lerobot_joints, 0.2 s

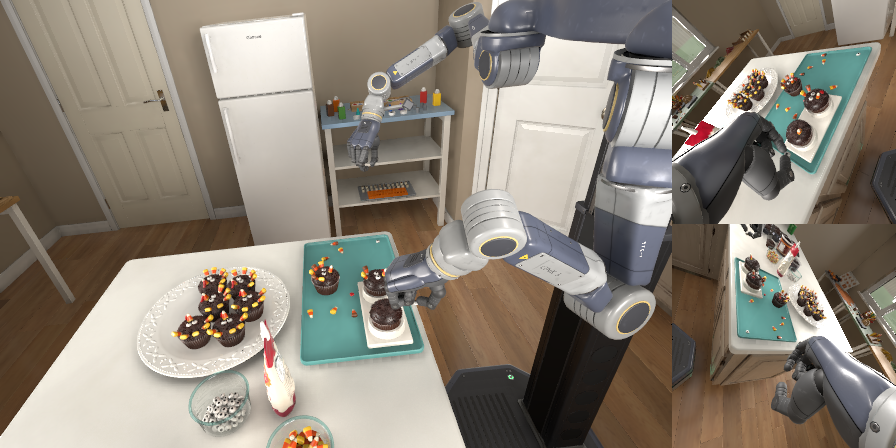R joints 89 100 -114 100 -45 45 110, 390 -349 148, 0 0 -100, 58 82 0, 9, tips 18 30 107, 18 64 108, 6 43 74, -10 41 66, -22 39 60. L joints 57 7 -44 122 33 -100 -31, 380 185 115, -5 -5 -100, -83 56 1, 0, tips 17 -35 106, 19 -55 108, 7 -43 69, -9 -41 61, -21 -40 55. Torso joints 720. Base. Camera 495 651 575, 1 -86 -52, -99 5 -10
{"right_j1.pos": 88.8, "right_j2.pos": 99.7, "right_j3.pos": -114.0, "right_j4.pos": 99.8, "right_j5.pos": -45.0, "right_j6.pos": 44.6, "right_j7.pos": 109.5, "right_grip.pos": 9, "right_thumb_x.pos": 17.9, "right_thumb_y.pos": 29.9, "right_thumb_z.pos": 106.5, "right_index_x.pos": 17.5, "right_index_y.pos": 64.5, "right_index_z.pos": 107.7, "right_middle_x.pos": 6.3, "right_middle_y.pos": 43.1, "right_middle_z.pos": 74.0, "right_ring_x.pos": -9.7, "right_ring_y.pos": 40.7, "right_ring_z.pos": 65.7, "right_little_x.pos": -21.6, "right_little_y.pos": 39.2, "right_little_z.pos": 59.6, "left_j1.pos": 57.3, "left_j2.pos": 6.5, "left_j3.pos": -44.0, "left_j4.pos": 122.3, "left_j5.pos": 33.0, "left_j6.pos": -100.1, "left_j7.pos": -31.0, "left_grip.pos": 0, "left_thumb_x.pos": 17.4, "left_thumb_y.pos": -34.7, "left_thumb_z.pos": 106.4, "left_index_x.pos": 18.6, "left_index_y.pos": -54.8, "left_index_z.pos": 108.4, "left_middle_x.pos": 6.8, "left_middle_y.pos": -43.4, "left_middle_z.pos": 68.5, "left_ring_x.pos": -9.4, "left_ring_y.pos": -40.9, "left_ring_z.pos": 61.1, "left_little_x.pos": -21.3, "left_little_y.pos": -40.1, "left_little_z.pos": 55.0, "t1.pos": 720.0, "forward.pos": 0.0, "left.pos": 0.0, "turn_left.pos": 0.0}

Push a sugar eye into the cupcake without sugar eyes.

{"right_j1.pos": 88.9, "right_j2.pos": 99.8, "right_j3.pos": -113.9, "right_j4.pos": 99.9, "right_j5.pos": -45.0, "right_j6.pos": 44.7, "right_j7.pos": 109.5, "right_grip.pos": 9, "right_thumb_x.pos": 17.8, "right_thumb_y.pos": 29.3, "right_thumb_z.pos": 106.6, "right_index_x.pos": 17.5, "right_index_y.pos": 64.0, "right_index_z.pos": 108.3, "right_middle_x.pos": 6.3, "right_middle_y.pos": 43.2, "right_middle_z.pos": 73.9, "right_ring_x.pos": -9.8, "right_ring_y.pos": 40.7, "right_ring_z.pos": 65.5, "right_little_x.pos": -21.4, "right_little_y.pos": 39.2, "right_little_z.pos": 59.6, "left_j1.pos": 55.0, "left_j2.pos": 18.6, "left_j3.pos": -46.5, "left_j4.pos": 110.9, "left_j5.pos": 49.2, "left_j6.pos": -102.6, "left_j7.pos": -38.1, "left_grip.pos": 0, "left_thumb_x.pos": 17.7, "left_thumb_y.pos": -37.2, "left_thumb_z.pos": 105.3, "left_index_x.pos": 18.8, "left_index_y.pos": -52.4, "left_index_z.pos": 107.2, "left_middle_x.pos": 6.7, "left_middle_y.pos": -43.4, "left_middle_z.pos": 68.4, "left_ring_x.pos": -9.5, "left_ring_y.pos": -41.0, "left_ring_z.pos": 61.0, "left_little_x.pos": -20.6, "left_little_y.pos": -40.3, "left_little_z.pos": 55.4, "t1.pos": 719.3, "forward.pos": 0.1, "left.pos": -0.1, "turn_left.pos": 0.0}
